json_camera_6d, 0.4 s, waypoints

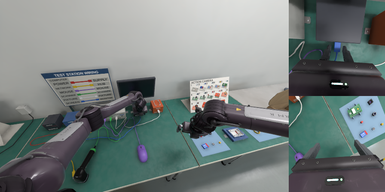R 262 217 573, 8 51 85, 98 14 -17, 110. L -40 162 845, -7 51 86, 98 -13 15, 36. Base. Camera 710, 0 -77 -63
{"right": {"position": [0.262, 0.217, 0.573], "rotation": [0.204, -0.847, 0.492, 0.976, 0.136, -0.171], "gripper": 0.110}, "left": {"position": [-0.040, 0.162, 0.845], "rotation": [-0.186, -0.849, 0.495, 0.980, -0.127, 0.151], "gripper": 0.036}, "base": [0.000, 0.000, 0.000]}

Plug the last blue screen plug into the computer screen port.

{"right": {"position": [0.262, 0.217, 0.573], "rotation": [0.204, -0.847, 0.492, 0.976, 0.136, -0.170], "gripper": 0.110}, "left": {"position": [-0.081, 0.145, 0.757], "rotation": [-0.077, -0.859, 0.507, 0.997, -0.054, 0.060], "gripper": 0.036}, "base": [0.000, 0.000, 0.000]}
